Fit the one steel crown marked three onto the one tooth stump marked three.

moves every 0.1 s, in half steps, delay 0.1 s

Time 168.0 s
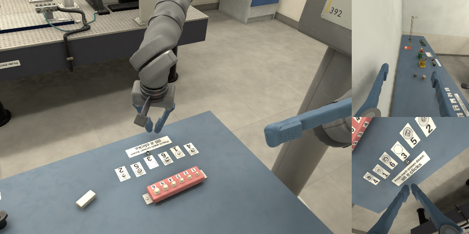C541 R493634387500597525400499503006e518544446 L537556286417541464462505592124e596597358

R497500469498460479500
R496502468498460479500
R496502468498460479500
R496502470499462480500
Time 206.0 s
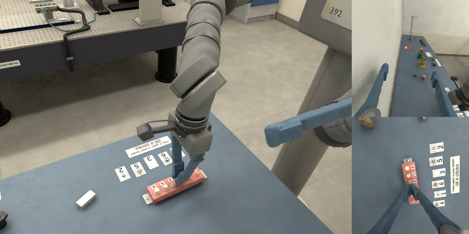C541 R512632343495600497450500587000e531553426 L537556286417541464462505592124e596597358

R522440525484500526500
R523436526482500529500
R523444523484500526500
R519456518489500519500
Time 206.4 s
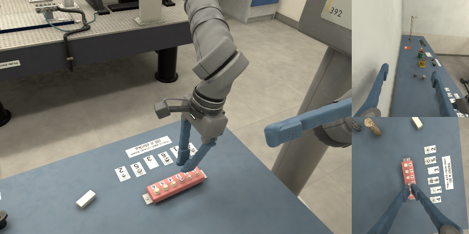C541 R514623347482598489450500587015e523549436 L537556286416541464462505593124e596597358

R510474510495500511500
hold
R502498501
hold
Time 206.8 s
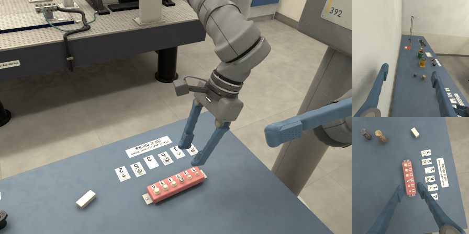C541 R517618349473595484450500587040e520545441 L537556286416541464462505593124e596597358

hold
hold
hold
hold
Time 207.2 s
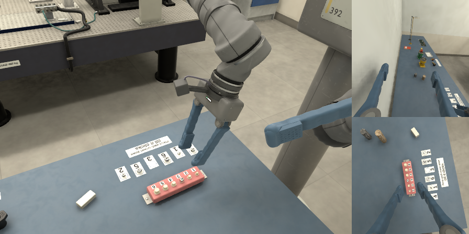C541 R517618349473595484450500587040e520545441 L537556286417541464462505592124e596597358

hold
hold
hold
hold
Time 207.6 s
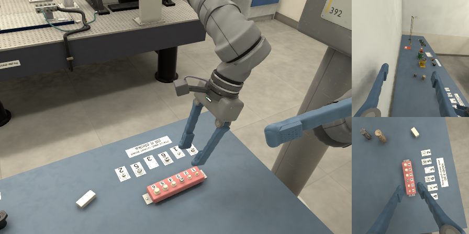C541 R517618349473595485450500587040e520545441 L537556286417541464462505592124e596597358

done
